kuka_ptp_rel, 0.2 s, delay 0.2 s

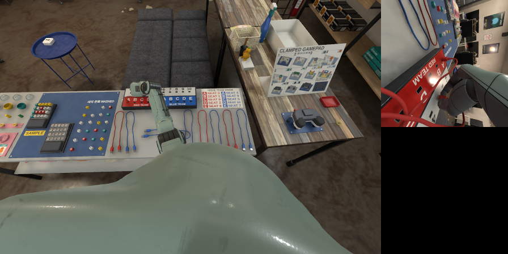R joints -33 33 57 31 -45 -98, 686 475 60, 65 14 -74, -23 97 -2, 1, tips 19 42 148, 22 70 151, 8 54 76, -13 52 68. Torso joints 616. Base. Camera 92 15 847, 46 10 -88, 23 -97 0

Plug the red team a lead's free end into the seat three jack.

PTP_REL {A1 0.19, A2 0.15, A3 -1.21, A4 1.46, A5 0.89, A6 -1.15}
GRIP(0.0)
SET_thumb({thumb_x 1.2, thumb_y 5.9, thumb_z -4.0})
SET_index({index_x 1.3, index_y -5.2, index_z -4.3})
